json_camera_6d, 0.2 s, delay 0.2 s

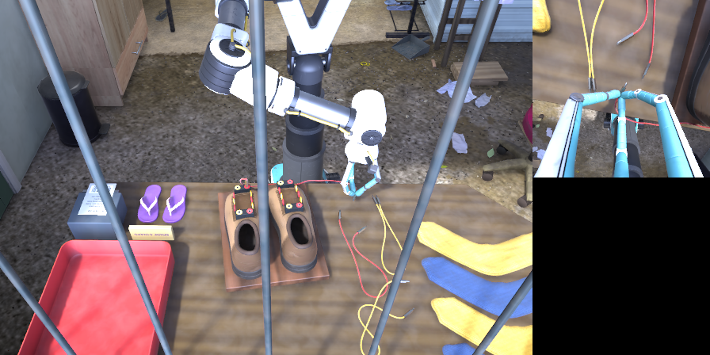R 250 40 1332, 2 69 72, -94 -23 24, 2, tips 0 -9 199, 4 4 199, -6 4 199. Base. Camera 1835, -2 -69 -72
{"arm": {"position": [0.250, 0.040, 1.332], "rotation": [-0.332, 0.685, -0.648, -0.943, -0.227, 0.243], "gripper": 0.002, "thumb": [0.000, -0.009, 0.199], "index": [0.004, 0.004, 0.199], "middle": [-0.006, 0.004, 0.199]}, "base": [0.000, 0.000, 0.000]}

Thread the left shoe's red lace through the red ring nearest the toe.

{"arm": {"position": [0.242, -0.016, 1.272], "rotation": [-0.353, 0.680, -0.642, -0.935, -0.242, 0.258], "gripper": 0.000, "thumb": [0.000, -0.002, 0.197], "index": [-0.003, -0.002, 0.195], "middle": [0.000, 0.000, 0.196]}, "base": [0.000, 0.000, 0.000]}
